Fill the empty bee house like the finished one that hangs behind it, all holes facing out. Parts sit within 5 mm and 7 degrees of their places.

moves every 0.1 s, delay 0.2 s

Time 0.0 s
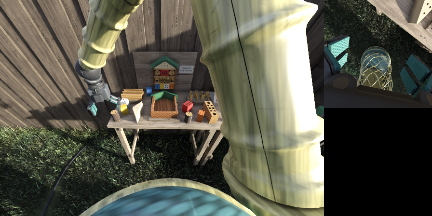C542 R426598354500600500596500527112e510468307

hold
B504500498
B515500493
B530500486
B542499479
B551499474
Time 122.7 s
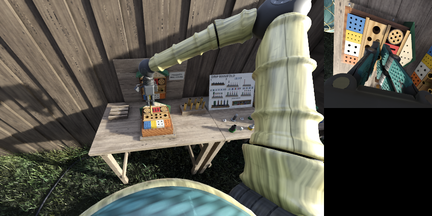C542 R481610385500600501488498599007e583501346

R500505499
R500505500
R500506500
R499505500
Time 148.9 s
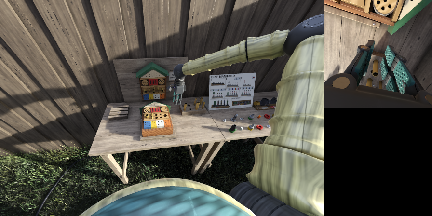C542 R534624410500600500489499599026e616515340

R549499525e523513490
R549499525e520513492
R548500525e517512493
R546501524e514511495
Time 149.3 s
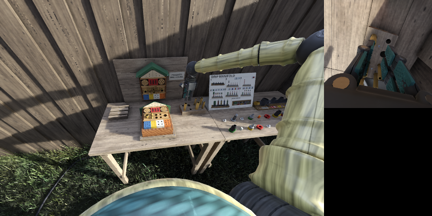C542 R553624420500600501489499599026e625519336

R536504518e510510497
R523506512
R510504506
hold
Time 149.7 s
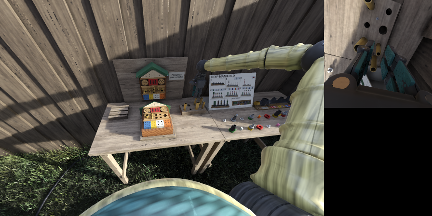C542 R572626429500600501489499599026e631525334

R499499499
hold
hold
hold
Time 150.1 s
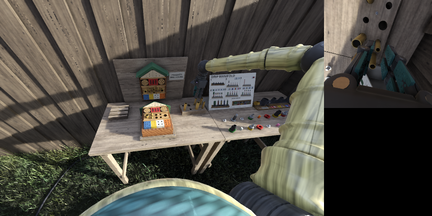C542 R573626430501600501489499599026e632525334

R498499500
hold
hold
R499500499
hold
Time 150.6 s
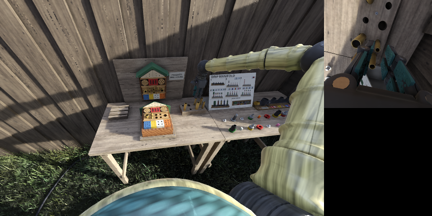C542 R573626430501600501489499599026e631525334

hold
R499505499
R499511499
R500515500
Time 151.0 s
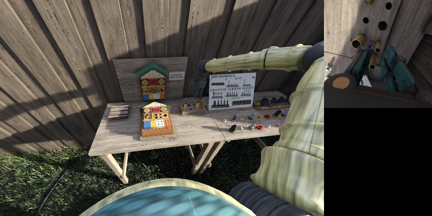C542 R573627430501600501489499599026e631525334

R500515500
R499513500
R499511499
R499507499
